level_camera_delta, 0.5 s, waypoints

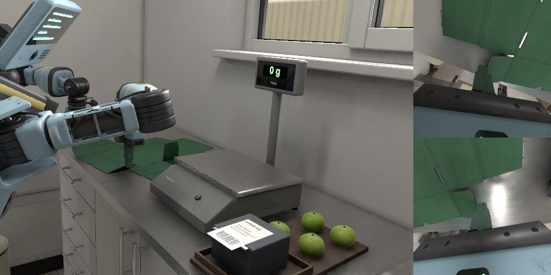R -234 414 1204, 0 100 -3, 68 -3 -73, 0. L -489 414 1472, -3 100 3, 70 4 -71, 0. Base. Camera 464, 1 25 97, 100 -5 0

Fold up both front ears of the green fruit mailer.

R514522487510500509500 L488522514491500491501 B500500500
